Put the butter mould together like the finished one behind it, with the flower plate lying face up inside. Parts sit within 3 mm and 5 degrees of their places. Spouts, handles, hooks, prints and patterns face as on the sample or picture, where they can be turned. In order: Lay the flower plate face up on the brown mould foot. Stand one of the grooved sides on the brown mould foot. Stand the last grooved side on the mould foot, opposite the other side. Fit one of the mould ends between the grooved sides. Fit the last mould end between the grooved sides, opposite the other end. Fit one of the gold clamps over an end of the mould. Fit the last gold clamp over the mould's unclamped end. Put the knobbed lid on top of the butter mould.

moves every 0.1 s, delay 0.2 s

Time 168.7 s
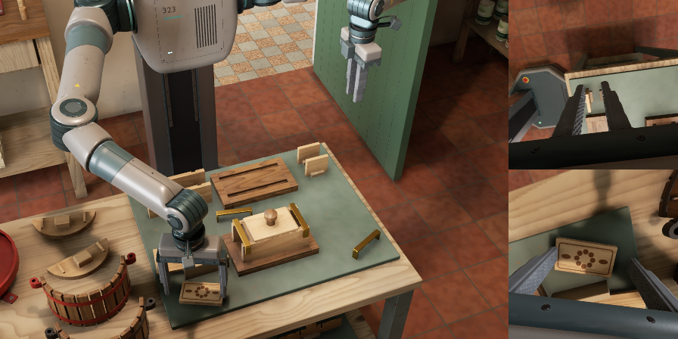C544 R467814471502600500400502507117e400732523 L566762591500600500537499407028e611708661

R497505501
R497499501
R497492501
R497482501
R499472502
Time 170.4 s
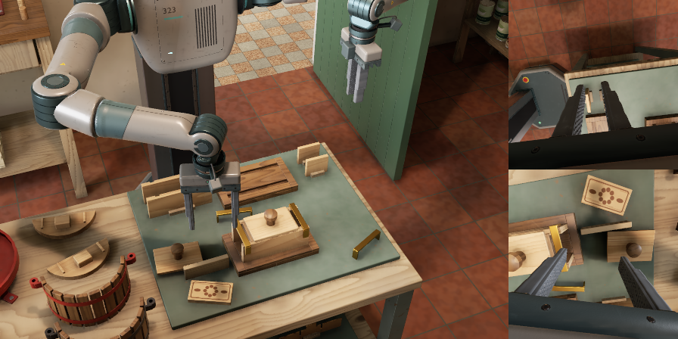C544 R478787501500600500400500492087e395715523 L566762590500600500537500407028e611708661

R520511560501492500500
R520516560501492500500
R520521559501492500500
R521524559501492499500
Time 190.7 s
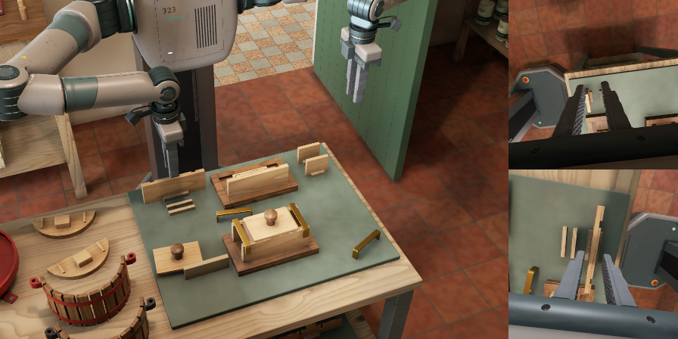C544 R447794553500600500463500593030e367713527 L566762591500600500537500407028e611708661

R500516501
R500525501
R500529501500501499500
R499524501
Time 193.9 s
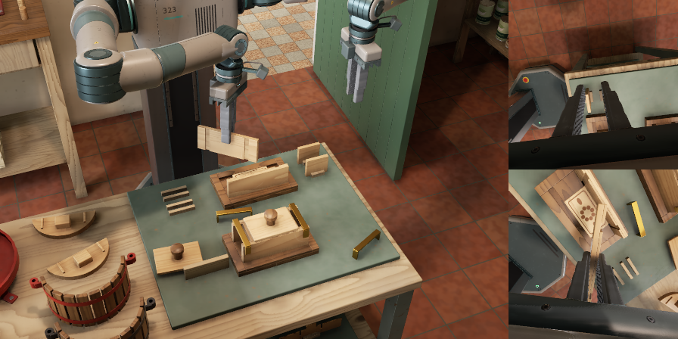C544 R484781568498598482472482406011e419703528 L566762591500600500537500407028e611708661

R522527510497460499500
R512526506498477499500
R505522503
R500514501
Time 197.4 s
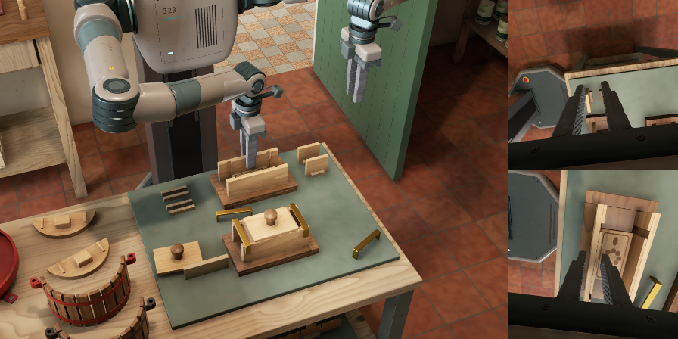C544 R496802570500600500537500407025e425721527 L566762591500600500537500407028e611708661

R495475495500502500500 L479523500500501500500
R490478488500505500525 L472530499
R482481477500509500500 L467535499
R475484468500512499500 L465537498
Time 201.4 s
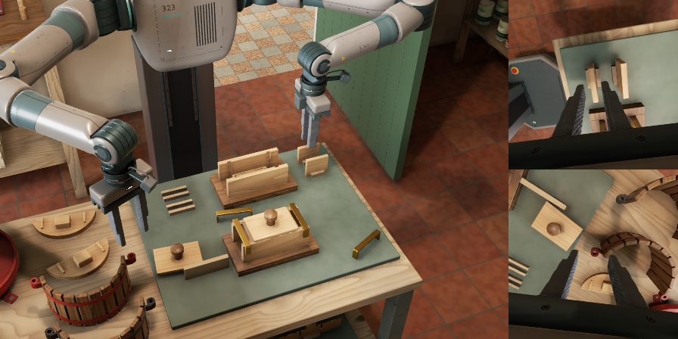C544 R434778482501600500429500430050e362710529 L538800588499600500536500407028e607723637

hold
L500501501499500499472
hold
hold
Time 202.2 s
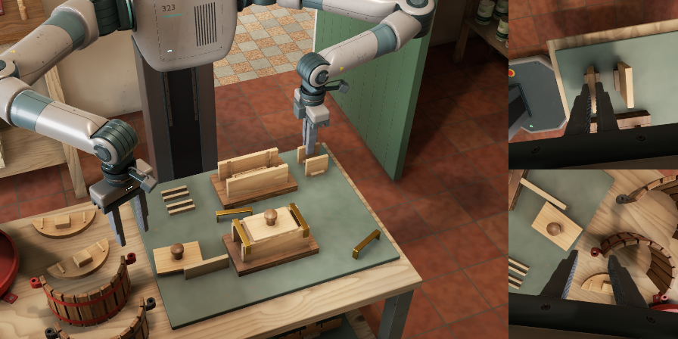C544 R434778482501600500429500430050e362710529 L538807588500600500536499407009e606727636

L500475501
L499469500500501500500
L496465497499508499500
L492463493498517499500e494476489
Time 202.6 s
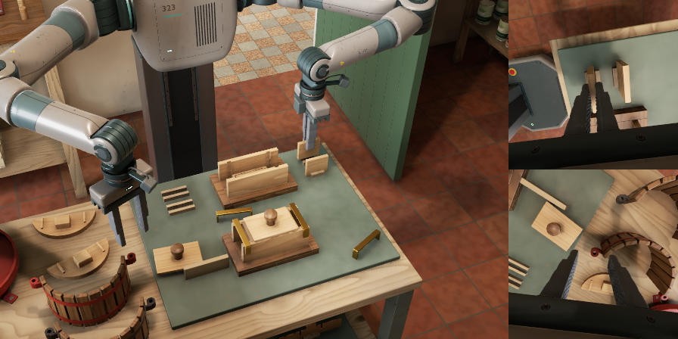C544 R434778482501600500429500430050e362710529 L538802588500600499536499407009e607724637

L485464487495531498500
L479465482493542498500
L474469479492550498500
L471474477491553499500
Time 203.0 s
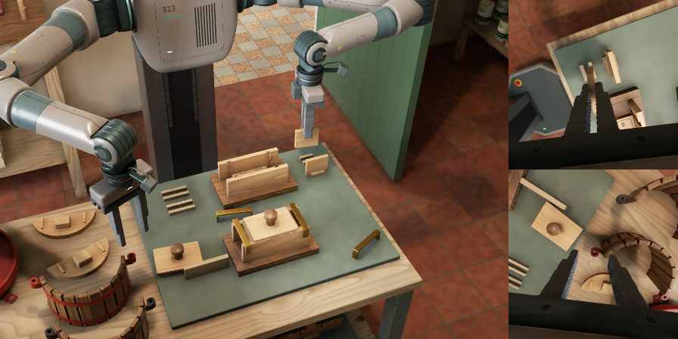C544 R434778482500600500429500430050e362710529 L535790585501600496513496401009e606717634

L470483477491554501500e493496485
L470491477491554503500e495502489
L470500478491554505500e496508492
L470506480492553506500
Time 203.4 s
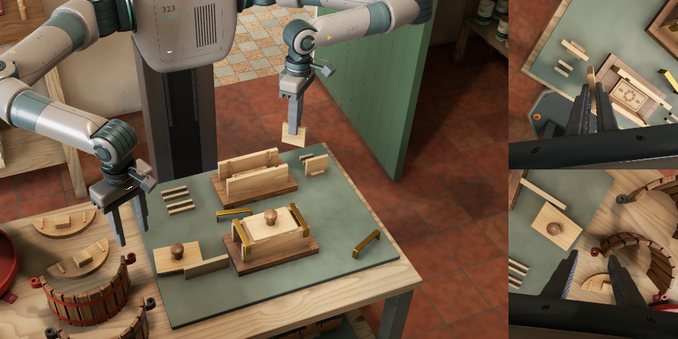C544 R434778482501600500429500430050e362710529 L525781576496599486452486413009e602712627

L475510484493544505500
L482511489495532504500
L490508495497518503500
hold
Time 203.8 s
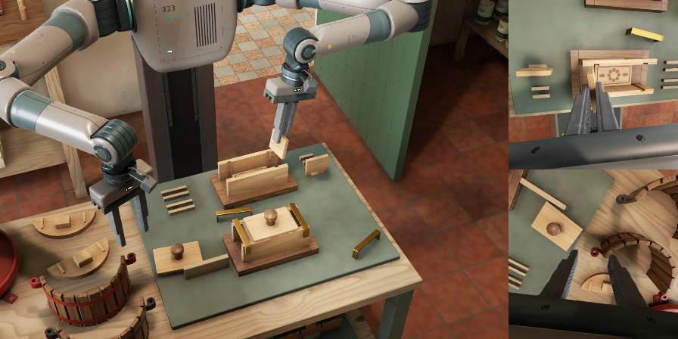C544 R434778482501600500429500430050e362710529 L516784569481597484413476456009e601716624

L499500500
hold
hold
hold
hold
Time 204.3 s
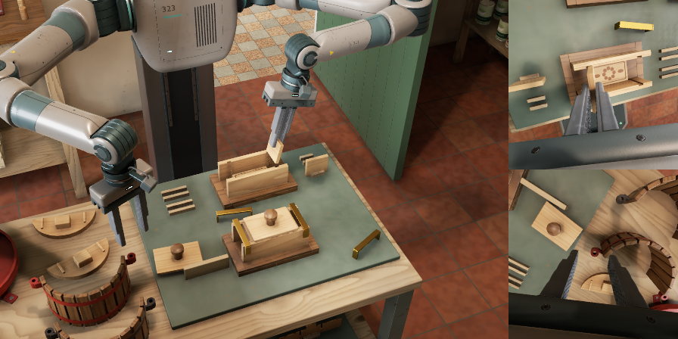C544 R434778482501600500429500430050e362710529 L514785568478596485410474466009e601719624

L500499502
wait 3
L500502501
L500504502
L500505502
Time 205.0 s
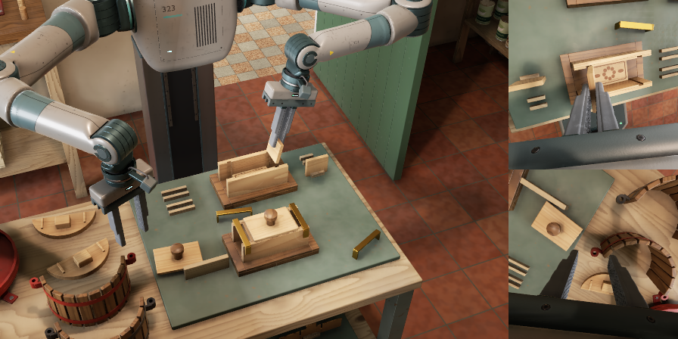C544 R434778482501600500429500430050e362710529 L514785568478596485410474466009e601719624

L500504502
L500503502
L499502503501500500500
L499501502503500501500
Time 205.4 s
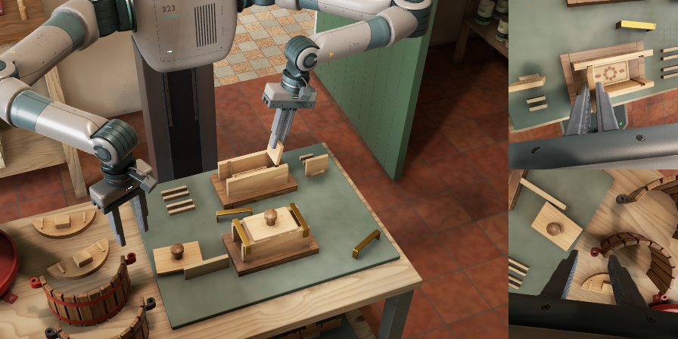C544 R434778482501600500429500430050e362710529 L514787569478596485410474466009e601720624

L500501501505500502500
L501500500505500501500
L502500500504500499500
L499500499504500492500
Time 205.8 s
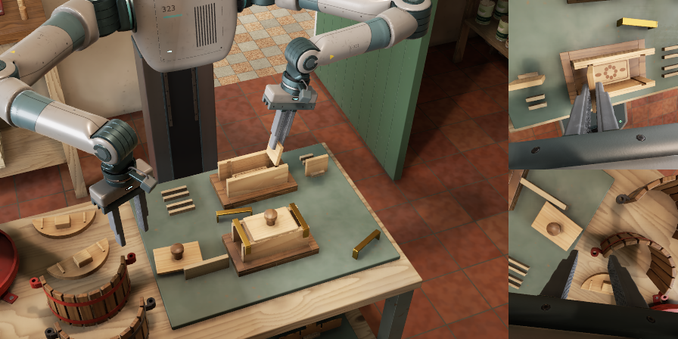C544 R434778482501600500429500430050e362710529 L514788569477596488410474465009e601720624

L496501498505500486500
L495501498505500486500
hold
hold
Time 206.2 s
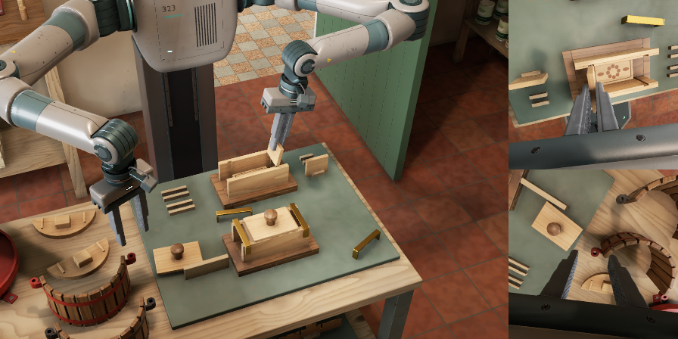C544 R434778482500600500429500430050e362710529 L514788568483598493408482464009e597718618

hold
hold
hold
L498505501502500495500
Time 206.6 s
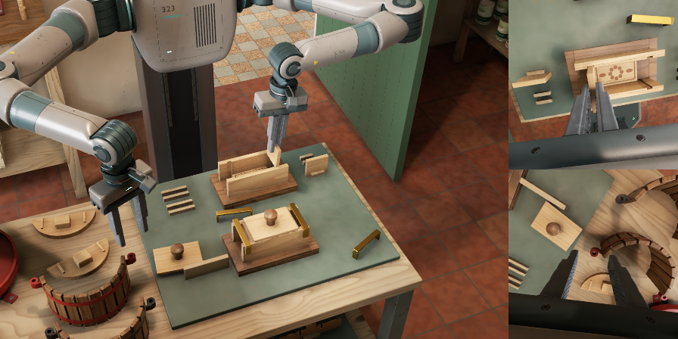C544 R433778482501600500429500430050e362710529 L513788568491599496407490464009e593716612

L497511500503500490500
L497520500503500490500
L498524500
L500526501
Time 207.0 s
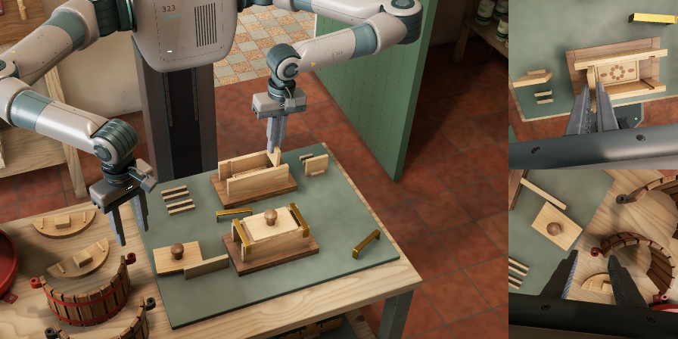C544 R434778482500600500429500430050e362710529 L513790568495600498407494463009e591716609

L500524502e499515498
L500518502e500510499
L499512501
hold
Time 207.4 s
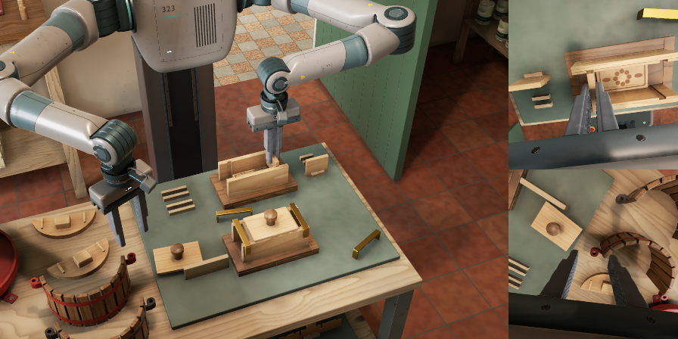C544 R434778482501600500429500430050e362710529 L512799568500600500407500463009e588720605

hold
hold
L501500501
hold
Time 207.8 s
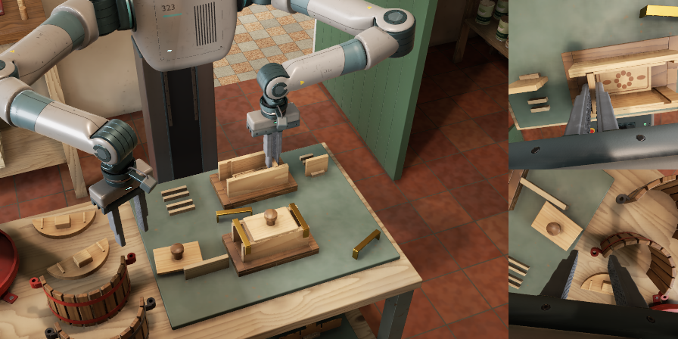C544 R433778482501600500429500430050e362710529 L512802568500600500407500463009e588721604

L501500501500500500514
hold
hold
L500499501
L500498501
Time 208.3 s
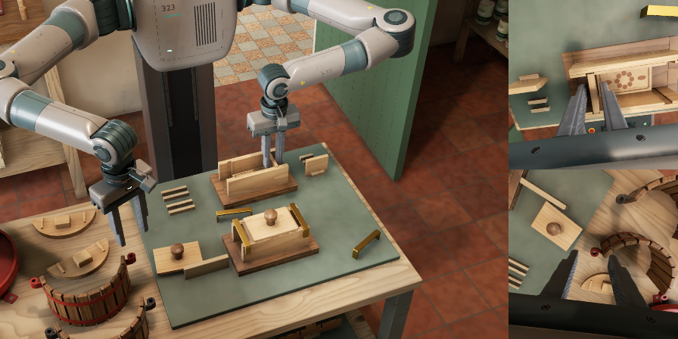C544 R433778482501600500429500430050e362710529 L512802568500600500407500463023e588722605

L500492501
L500485501
L500478501
L501477501500499500500
L506479503500491500500
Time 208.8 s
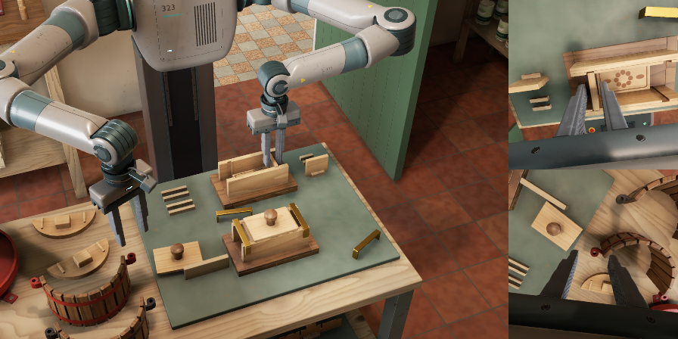C544 R434778482501600500429500430050e362710529 L512799568500600500407500463023e588720605

R500499501 L514482505500480500505
L527487508500461501500
L538492510500446501500e524494533
L545498512500436501500
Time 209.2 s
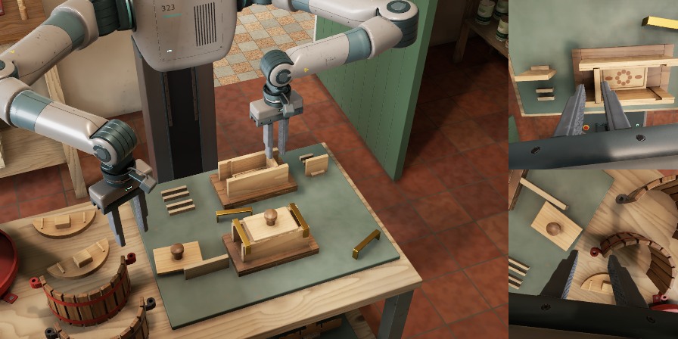C544 R433778482501600500429500430050e362710529 L515792568500600500413500451028e589716607

L548503512501433500500
L548508513501432500500
L546511512501434500500
L538512510500445500500
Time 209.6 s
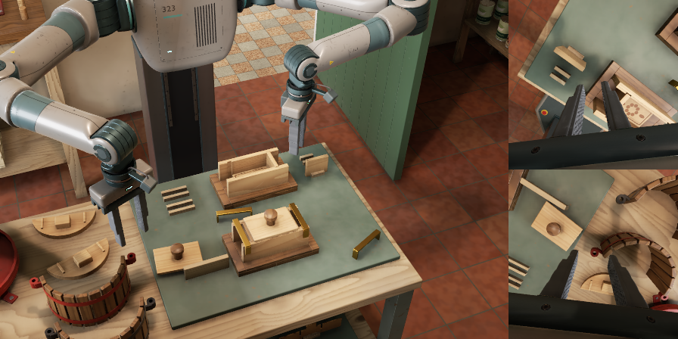C544 R434778482501600500429500430050e362710529 L530792572499600500470499405028e598715620

L527511507500459499500e512506523
L515508504500477499500e504503509
hold
L501500501
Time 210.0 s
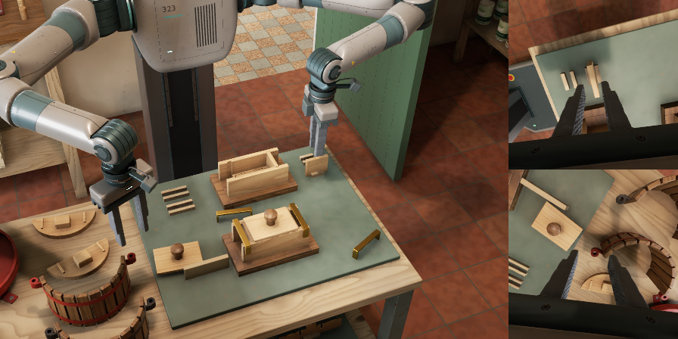C544 R434778482501600500429500430050e362710529 L543796575499600499532500405028e605719632

L499500502500500500500
hold
L499500501
L499506500
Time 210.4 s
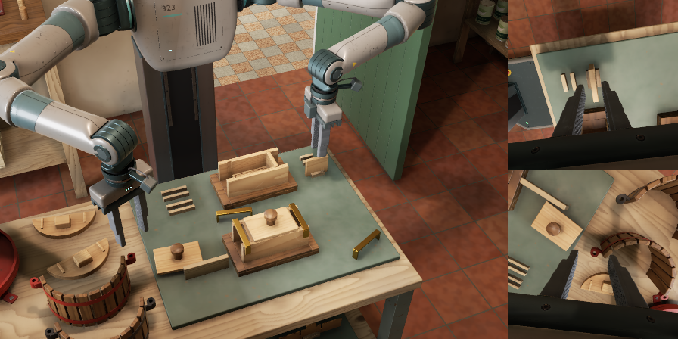C544 R434778482501600500429500430050e362710529 L543797576500600500536500407028e605719634

L498514499500501499500
L498522500
L499526500
L500522501
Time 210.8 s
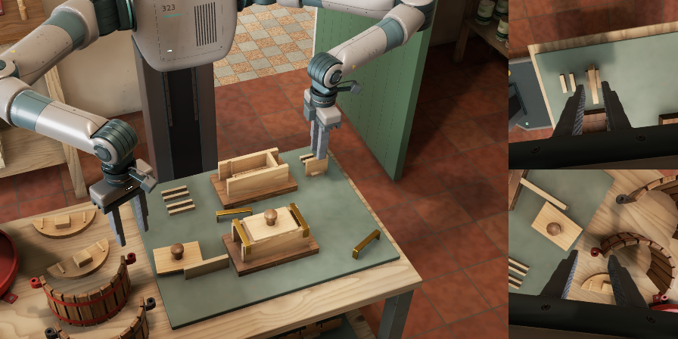C544 R434778482501600500429500430050e362710529 L543800575500600500536500407028e605720633

L500515501
hold
L499501501500500500472
hold
